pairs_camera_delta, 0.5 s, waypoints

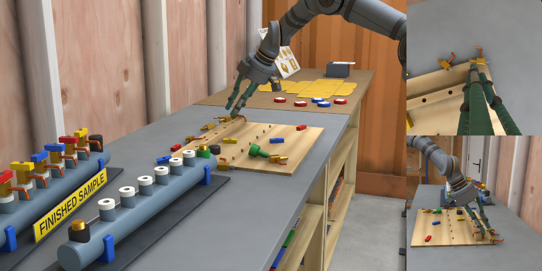R 100 -87 1574, -44 75 50, 0 -56 83, 21. Base. Camera 397, -2 -96 -27

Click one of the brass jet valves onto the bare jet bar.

position x=-1 y=-41 z=-22 rotation rx=-2.8 ry=+4.6 rz=+1.4 grip=-21 | base forward=+0 left=+0 turn_left=+0.0
